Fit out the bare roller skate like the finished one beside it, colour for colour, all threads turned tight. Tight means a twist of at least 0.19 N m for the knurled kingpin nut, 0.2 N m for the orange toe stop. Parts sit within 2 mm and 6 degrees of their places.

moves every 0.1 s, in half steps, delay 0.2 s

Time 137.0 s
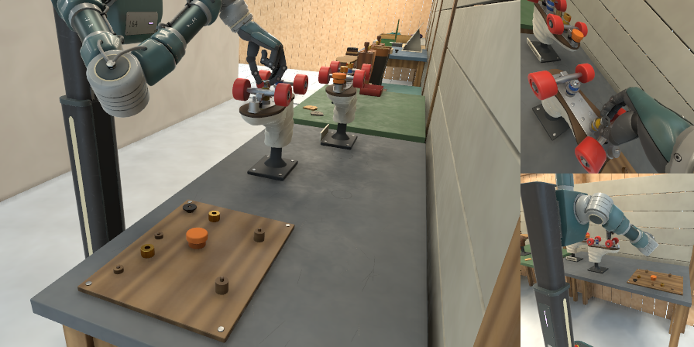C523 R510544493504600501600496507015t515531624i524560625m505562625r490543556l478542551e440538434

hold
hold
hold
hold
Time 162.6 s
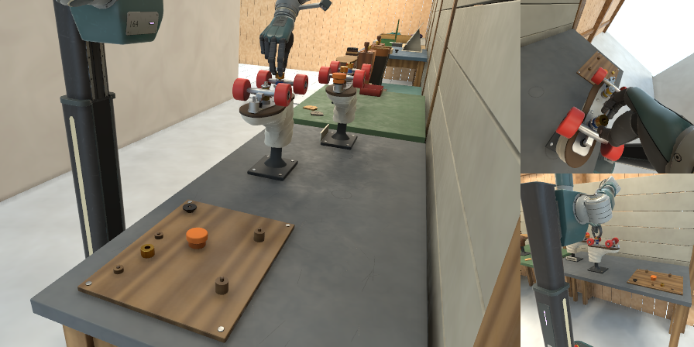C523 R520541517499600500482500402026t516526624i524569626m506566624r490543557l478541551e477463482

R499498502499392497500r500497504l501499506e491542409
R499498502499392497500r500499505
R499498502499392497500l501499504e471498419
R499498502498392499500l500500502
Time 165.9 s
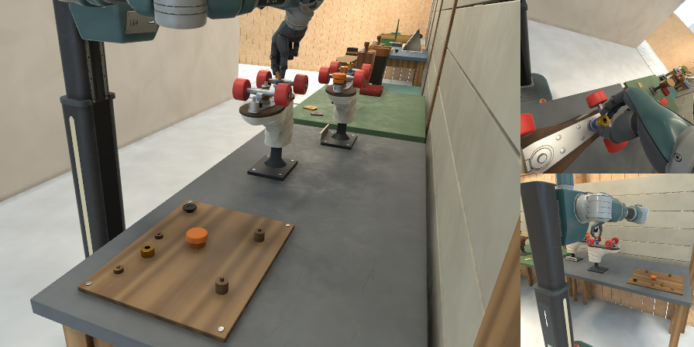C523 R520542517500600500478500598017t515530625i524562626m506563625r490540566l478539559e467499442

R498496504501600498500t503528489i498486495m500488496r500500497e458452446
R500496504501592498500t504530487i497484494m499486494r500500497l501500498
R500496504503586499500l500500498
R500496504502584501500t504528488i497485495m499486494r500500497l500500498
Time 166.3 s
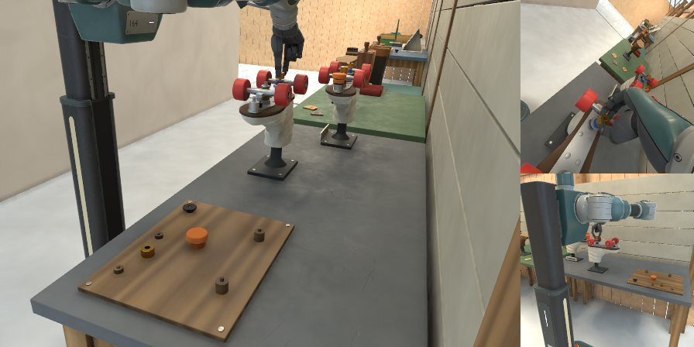C523 R519542517500600499539501592015t515532624i524562625m506563625r490540562l479539556e459491432

R500498504502584501500t503526490i497486496m500488496l500500498e498486499
R500498504500586500500t503524491i497487496m501489496r500501497l500501498
R501498503500592500500t503523492i498488496m501490496l500501498
R500498504500598500500t502519494i498490497m500492497r500501498
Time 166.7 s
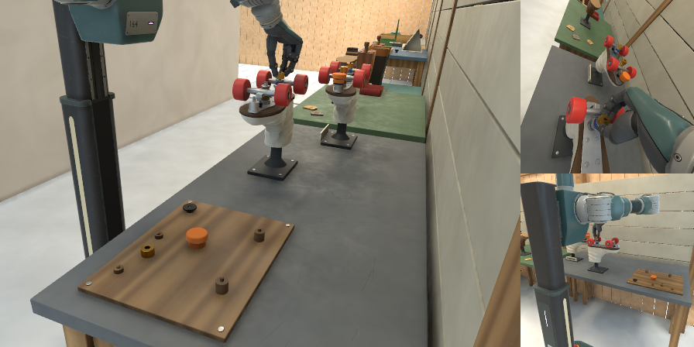C523 R519542517500600500583500555015t515532624i524562626m506562625r490540559l479540553e458487432

R500498504500606500500t502516495i499491497m500493497r500501498l500501498
R499498502500614500500t501514496i499493498m500495498e555494575
R499500502499620502500t502513496r499501499l500501499
R499500502499622502500i498494498r499502499e557498598
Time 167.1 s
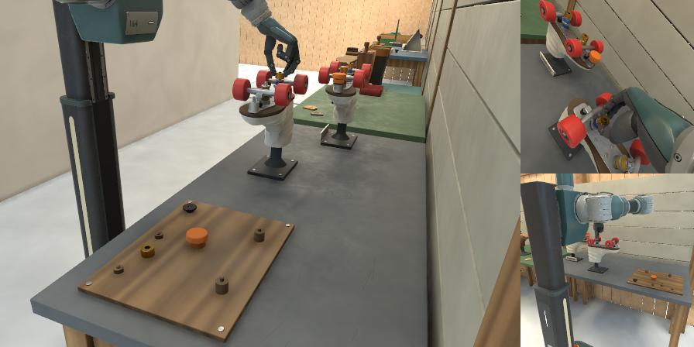C523 R520542517500600500599500487016t515531625i524562626m506563625r490541556l478541551e467486442

R498500504501622503500t502513496e549476603
R498500504499620502500t502515496i498493498e537438606
R498500504499620502500t503518494i499491497m499493497e529450599
R497498501499622502500t503520494i499490497m499492497
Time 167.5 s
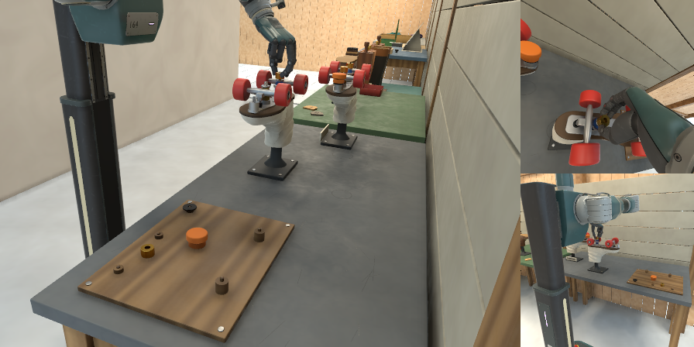C523 R520542517500600501558501418017t515531624i524562626m507563625r490543556l478542551e477480461

R497500501501622503500e520514569
R497500501501620503500e512494563
R496498503501594503500t503519494e505476550
R493500505501560503500t503517494e494436554
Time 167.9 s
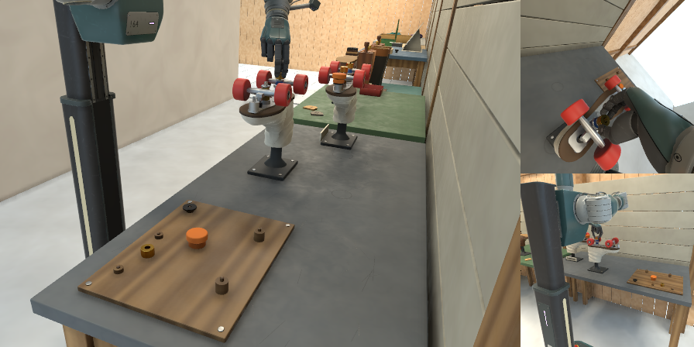C523 R520542517500600500478500402016t515531625i525562626m506563625r490543556l478542551e481479476

R494500503502538501500t502516495i498491497m500493497e483404566
R496498503500532500500t501515495e480414568
R496498503500528500500m500495498e483448554
R496500503502522501500t501516495m500494498e489472542
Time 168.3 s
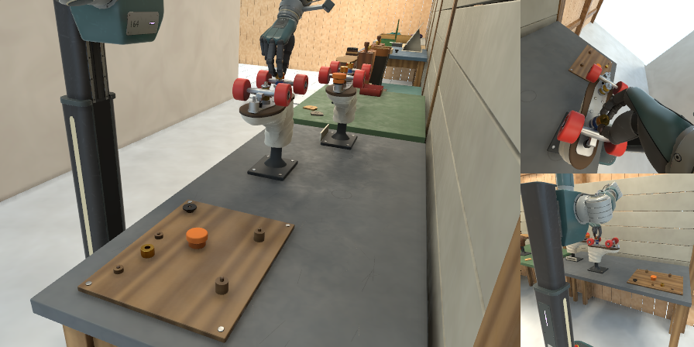C523 R520542517500600499446500416016t516531625i525562626m506562625r490543556l478542551e478464488

R496500503502514501500t501517495i497490497
Rm500493497
hold
Rt501516495
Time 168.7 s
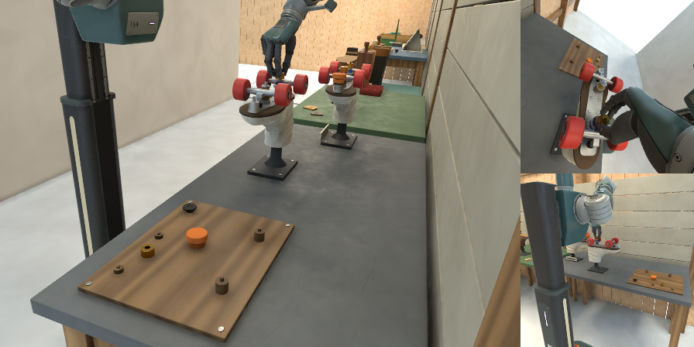C523 R520542517500600500436500423016t516531625i524563626m506562625r490543556l478542551e477460493

R496500503500498500500t501515496i498491497m500494498
R496498503t500507498i499496499m500497499
R496498503500496500500t500499500i500501500m500501500
R496496503500492500500
R496494503500484500500t500498500i500501500m500502500e502504488
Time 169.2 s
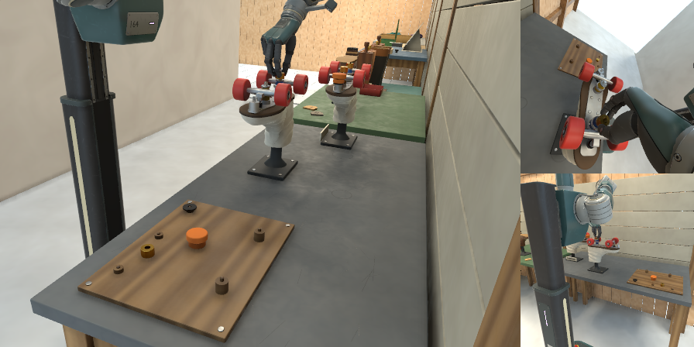C523 R520542517500600500437500423017t516531625i524563626m506563625r490543556l478542551e477460493

R496494500500456500500t500498500i500502500m500502500e504510466
R496496498500422500500t500496500i500503500m500504500e507520440
R498498499500398500500t499494500i499506499m500506500r500498504l500498504e507532422
R499500502500392500500t499496500i500504499m500504500r500499504l500499503e507548411
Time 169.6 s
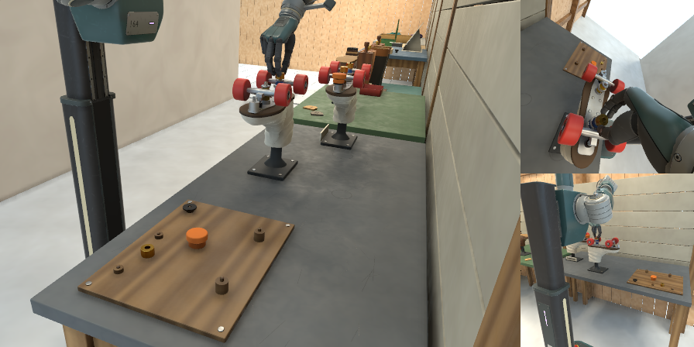C523 R520541517500600500454500411022t516528625i524566626m506565625r490543556l478542551e477461487

R498500499500392500500r500498507l501498506e505566405
R500498500499392497500l501500503e492544408
R500498500499392497500r500500504l500500503
R499498502499392497500i500499500r500500502l500500502e472500417
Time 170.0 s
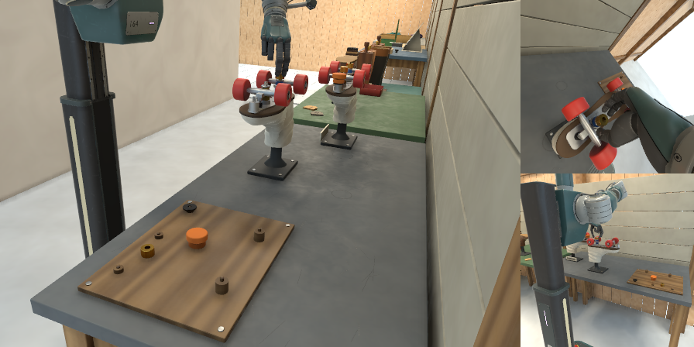C523 R520541517499600500527501404031t515524625i524570625m506570625r490541561l478540556e477471469

R497498501499392497500r500500502
R499498502501392498500r500500502
R500498500500392500500r500500502l501500501e452506411
R499500502500392500500
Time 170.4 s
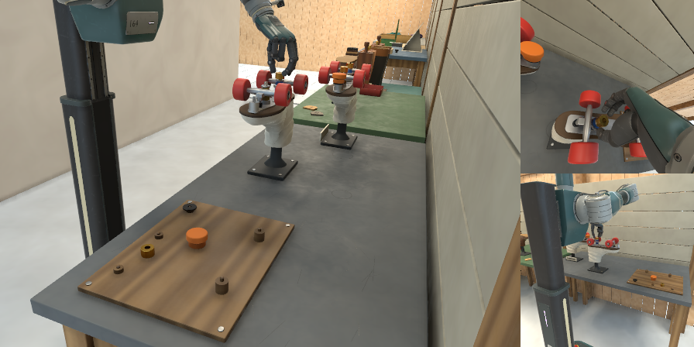C523 R520541517500600500586500448031t515524625i524570625m506570625r490540565l478540558e470471452

R499500502498394499500e451512426
R499500502501398498500l500499501
R502500501501406498500e464508456
R502500501502416501500
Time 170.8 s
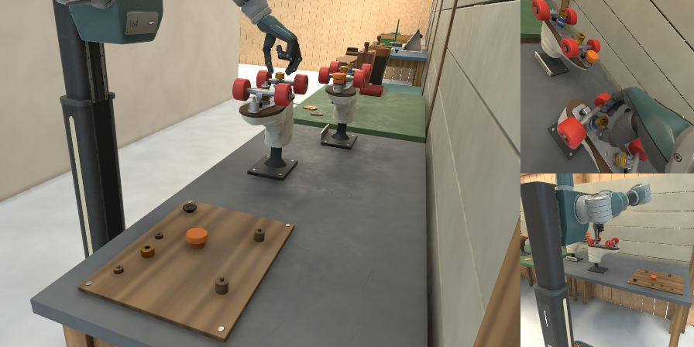C523 R519541517500600499598501520031t515524625i524569625m506570625r490541566l479540559e461473437

R502498501500424500500
R501498503500426500500
R501500503501424498500e505582487
R499502502500422500500e516616499
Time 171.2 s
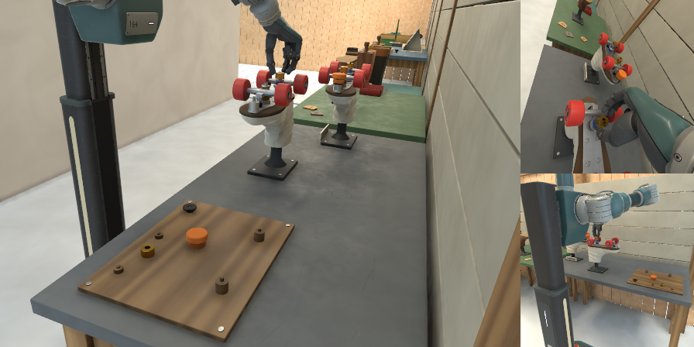C523 R520541517500600500571500571031t515524625i524569625m506570625r490540566l478539560e457476433

R498504499500412500500e525614518
R499500502498400499500
R500498504498406499500
R499500506498424499500
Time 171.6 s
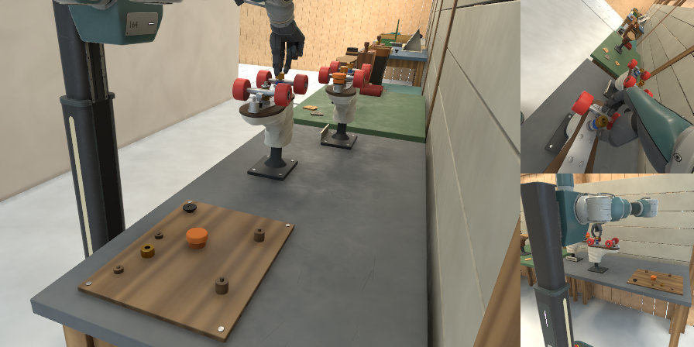C523 R520541517499600500521500598031t515524625i524569625m506570625r490540566l478539560e462496436

R498504504500448500500
R497508501500464500500
R497508501500480500500
R499504502498492499500
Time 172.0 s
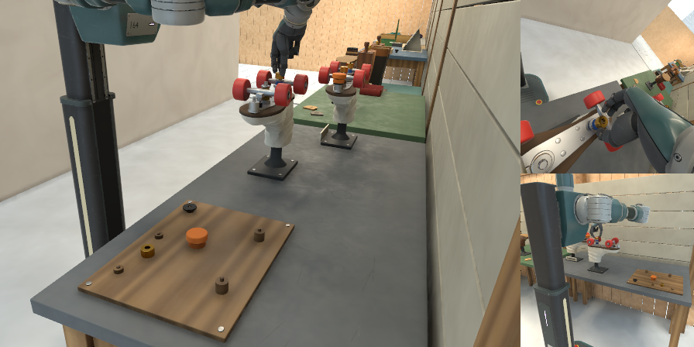C523 R520541517499600500473499596031t515524625i524569625m506570625r490540566l478539560e468499443

hold
hold
hold
Rt500506500i500496500m500495500
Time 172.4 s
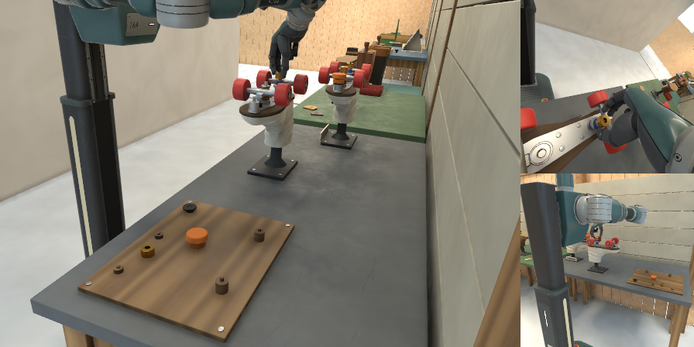C523 R520542517500600500467500595031t515524625i524569625m506570625r490540566l478539560e468499444

R498500504500502500500
R498500504500504500500t500506500i500496500m500495500
R499500502500506500500t500505500i500495500m500495500
R498500504500514500500t500500499m500495500
R498500504500528500500t500503499i499500500m500499499
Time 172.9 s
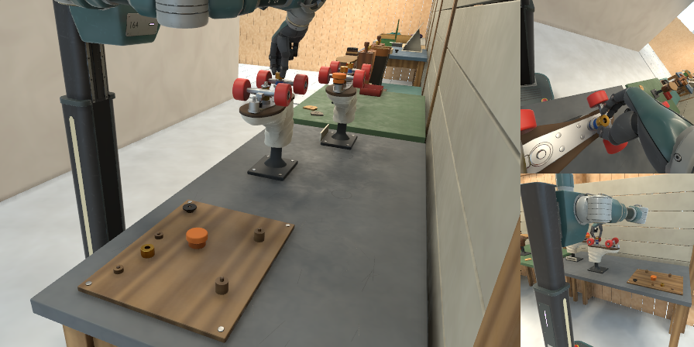C523 R520542517500600500469500595021t515529625i524565625m506565625r490540566l478539560e468499444

R499500502500562500500t502518494i498494498m500493496r500500498l501501499e469488456
R500500500500592500500t504533487i498488495m499487493r500500497l501500497
R497498501501600498500t506542479i497481492m499482491e456450443
R497496505501592498500i497479491m499481490r500500497l501500497
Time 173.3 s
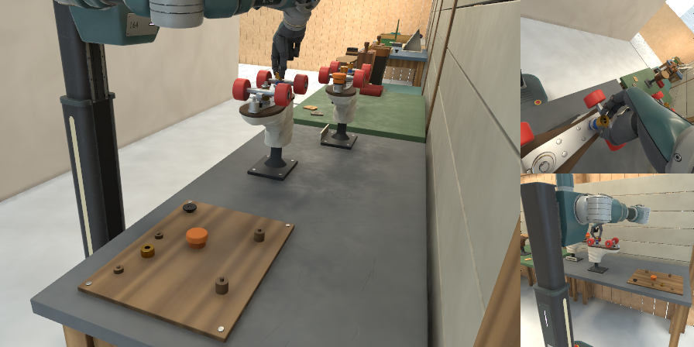C523 R520543517499600500499500600017t515531624i523563625m506563625r490540565l479539559e463497436

R497496505502586501500r500500497l501501497
R499496506502584501500t507538481i497480492m499481491
R499496506502584501500t507535483i496483493m498482491r500500497l500500498e498484499
R500496504500586500500t507531486i497486495m499484493l500500498
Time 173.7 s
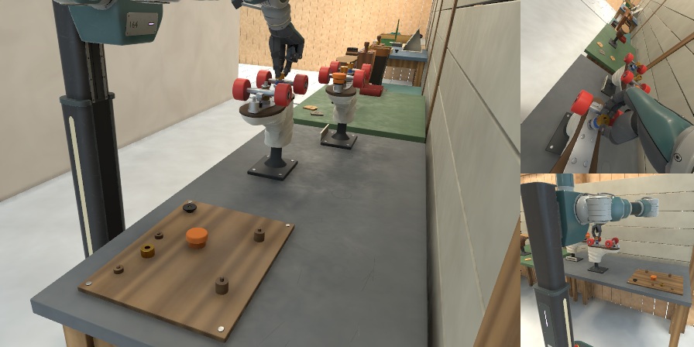C523 R520543517500600500558500581015t513533624i525562625m507563625r490540562l479540555e457487431

R500498504500592500500t507528488i497487495m500487494r500501497l500500498
R501498503500598500500t507525490i498488496m501488495r500501497l500501498
R500498504502606501500t506524491i498489496m500489495
R500498504501614503500t506523491r500501498l500501499
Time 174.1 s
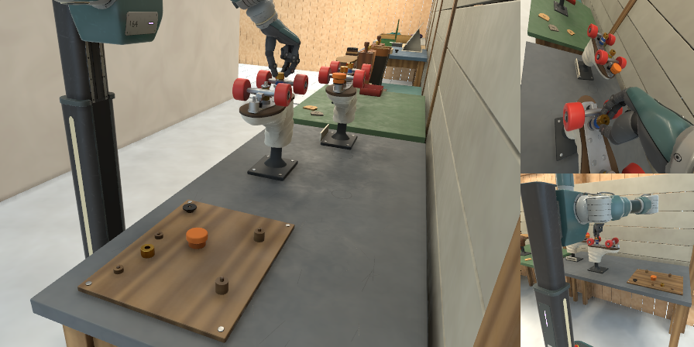C523 R519543517500600500594500534015t513532624i524563625m506562625r490541559l479540553e461486435

R500498504499620502500t505522492m500490496l500501499e562502592
R500498504499622502500i498489496r500501499e558500599
R500498504499622502500t505524491r499501499e549472603
R500500504499620502500m499489495l500501500e539442607
